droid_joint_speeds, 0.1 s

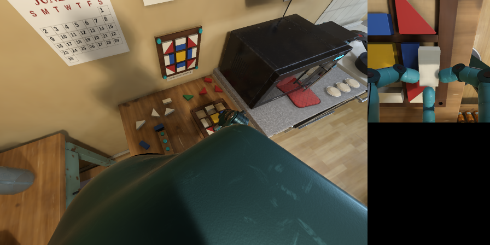R joints 89 16 104 23 -86 149, 132 -431 54, 0 0 -100, -61 79 0, 26, tips 0 -24 137, 21 12 137, -12 7 133. Torso joints 726. Base. Head -46 62. Camera 74 -46 742, 32 -33 -89, -72 -69 0

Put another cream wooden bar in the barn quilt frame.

[0.11, 0.12, -0.25, 0.17, -0.11, 0.01, 0.93, 0.000, 0.000, 0.000, 0.000, 0.000, 0.000, 0.010, 0.000, -0.001, 0.000, 0.000, 0.000, 0.00, 0.00, 0.00]
